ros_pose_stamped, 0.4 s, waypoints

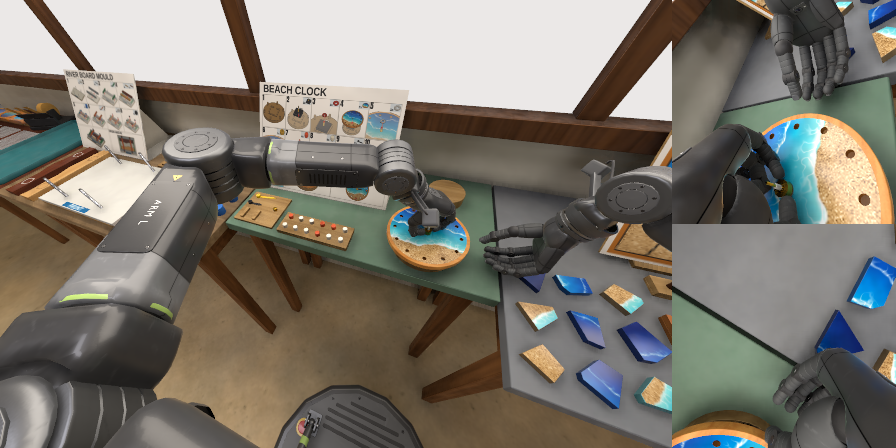R 538 -148 830, 6 83 -56, -4 -55 -83, 21, tips 15 29 124, 21 65 126, 4 65 126, -12 65 122, -27 67 109. L 537 -19 826, 0 1 -100, -59 81 0, 9, tips 17 -30 106, 18 -64 108, 6 -44 74, -10 -40 66, -22 -40 58. Base. Camera 159 31 1254, 59 29 -75, 37 -93 -7
right_pose: {position: {x: 0.5380, y: -0.1482, z: 0.8303}, orientation: {x: -0.881, y: 0.034, z: -0.018, w: 0.471}}
right_gripper: {position: 0.0214}
right_thumb: {thumb_x: 0.0147, thumb_y: 0.0287, thumb_z: 0.1240}
right_index: {index_x: 0.0214, index_y: 0.0649, index_z: 0.1256}
right_middle: {middle_x: 0.0039, middle_y: 0.0653, middle_z: 0.1256}
right_ring: {ring_x: -0.0123, ring_y: 0.0653, ring_z: 0.1215}
right_little: {little_x: -0.0271, little_y: 0.0668, little_z: 0.1090}
left_pose: {position: {x: 0.5371, y: -0.0189, z: 0.8259}, orientation: {x: -0.311, y: 0.950, z: 0.003, w: 0.002}}
left_gripper: {position: 0.0092}
left_thumb: {thumb_x: 0.0175, thumb_y: -0.0297, thumb_z: 0.1064}
left_index: {index_x: 0.0178, index_y: -0.0643, index_z: 0.1080}
left_middle: {middle_x: 0.0061, middle_y: -0.0436, middle_z: 0.0739}
left_ring: {ring_x: -0.0097, ring_y: -0.0403, ring_z: 0.0656}
left_little: {little_x: -0.0216, little_y: -0.0402, little_z: 0.0578}
base: {forward: 0.0000, left: 0.0000, turn_left: 0.000}

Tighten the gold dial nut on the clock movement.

right_pose: {position: {x: 0.5379, y: -0.1481, z: 0.8305}, orientation: {x: -0.881, y: 0.034, z: -0.018, w: 0.471}}
right_gripper: {position: 0.0215}
right_thumb: {thumb_x: 0.0147, thumb_y: 0.0291, thumb_z: 0.1236}
right_index: {index_x: 0.0213, index_y: 0.0649, index_z: 0.1256}
right_middle: {middle_x: 0.0038, middle_y: 0.0652, middle_z: 0.1256}
right_ring: {ring_x: -0.0123, ring_y: 0.0652, ring_z: 0.1215}
right_little: {little_x: -0.0272, little_y: 0.0669, little_z: 0.1090}
left_pose: {position: {x: 0.5377, y: -0.0188, z: 0.8258}, orientation: {x: -0.384, y: 0.923, z: -0.001, w: 0.001}}
left_gripper: {position: 0.0090}
left_thumb: {thumb_x: 0.0176, thumb_y: -0.0299, thumb_z: 0.1064}
left_index: {index_x: 0.0178, index_y: -0.0642, index_z: 0.1080}
left_middle: {middle_x: 0.0060, middle_y: -0.0437, middle_z: 0.0737}
left_ring: {ring_x: -0.0098, ring_y: -0.0400, ring_z: 0.0654}
left_little: {little_x: -0.0216, little_y: -0.0392, little_z: 0.0588}
base: {forward: 0.0001, left: 0.0000, turn_left: 0.000}
